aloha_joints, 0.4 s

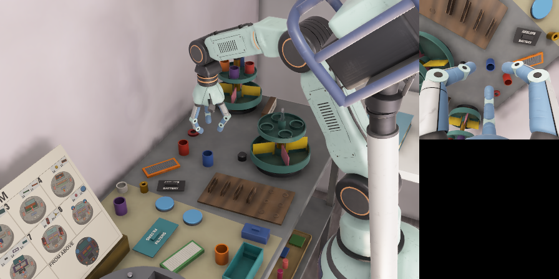R joints 24 16 91 4 65 -22, 445 -195 204, 0 0 -100, 100 -6 0, 49, tips 0 -33 147, 28 16 147, -28 16 147. Torso joints 222. Base. Camera -8 947 1025, 30 -76 -58, -94 -35 -3
[0.419, 0.272, 1.582, 0.077, 1.133, -0.385, 0.34, 0.000, -0.033, 0.147, 0.028, 0.016, 0.147, -0.028, 0.016, 0.147, 0.222, 0.000, 0.000, 0.000]

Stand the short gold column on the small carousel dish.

[0.270, 0.437, 1.387, 0.057, 1.156, -0.103, 0.35, 0.000, -0.033, 0.147, 0.029, 0.017, 0.147, -0.028, 0.017, 0.147, 0.222, 0.000, 0.000, 0.000]
